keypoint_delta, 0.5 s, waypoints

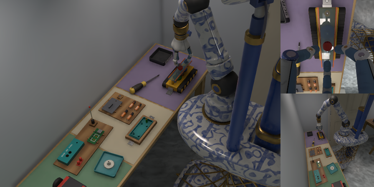R 135 1206 1439, 1 100 -1, 45 -1 -89, 37, tips 0 -27 147, 23 13 147, -23 13 147. Base. Camera 2102, -4 70 71, 100 6 0

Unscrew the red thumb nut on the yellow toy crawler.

R502535499501501506493501493t500500500i500500500m500500500 B500500500
